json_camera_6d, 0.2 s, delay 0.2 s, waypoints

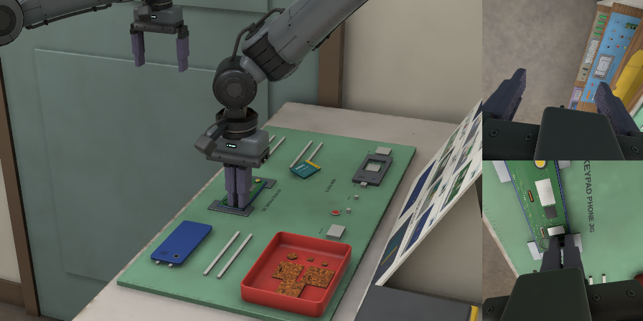R -4 63 1325, 2 90 43, 92 16 -37, 8. L -173 -212 1686, 2 90 43, 93 15 -34, 94. Base. Camera 661, -2 -90 -43
{"right": {"position": [-0.004, 0.063, 1.325], "rotation": [0.398, -0.404, 0.824, 0.917, 0.156, -0.367], "gripper": 0.008}, "left": {"position": [-0.173, -0.212, 1.686], "rotation": [0.373, -0.407, 0.834, 0.928, 0.146, -0.343], "gripper": 0.094}, "base": [0.000, 0.000, 0.000]}

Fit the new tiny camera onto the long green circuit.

{"right": {"position": [-0.004, 0.065, 1.326], "rotation": [0.397, -0.404, 0.824, 0.917, 0.156, -0.366], "gripper": 0.006}, "left": {"position": [-0.173, -0.213, 1.686], "rotation": [0.373, -0.407, 0.834, 0.928, 0.146, -0.343], "gripper": 0.094}, "base": [0.000, 0.000, 0.000]}
